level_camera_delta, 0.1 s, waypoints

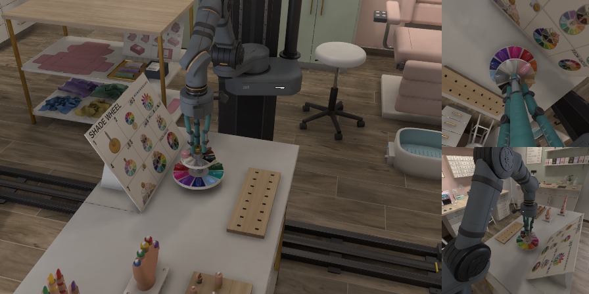R -64 845 1226, 0 100 0, -92 0 39, 25. Base. Camera 985, 1 57 82, 100 -1 0

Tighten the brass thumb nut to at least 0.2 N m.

R499500500500530500475 B500500500
